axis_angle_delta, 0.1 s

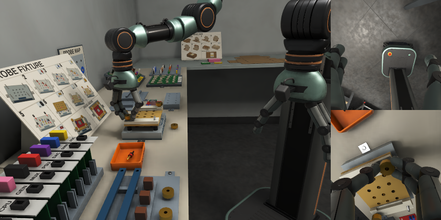R 622 -267 82, 0 0 -100, 44 -90 0, 15, tips 0 -17 145, 12 15 146, -12 16 146. L 484 183 114, 0 0 -100, 0 -100 0, 126, tips 0 75 145, 12 -74 147, -12 -74 147. Base. Camera 941 364 348, -56 -75 -35, -79 61 -5

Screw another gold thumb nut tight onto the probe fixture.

right position: 0.2 0.0 0.1; rotation: 0.00 0.00 -1.00 29.5; gripper: 0.0; thumb: 0.0 1.1 -0.4; index: 0.0 -0.7 -0.2; middle: 0.0 -0.9 -0.3
left position: 0.0 0.0 0.0; rotation: -0.34 -0.94 0.01 0.1
base: 0.0 0.0 0.0
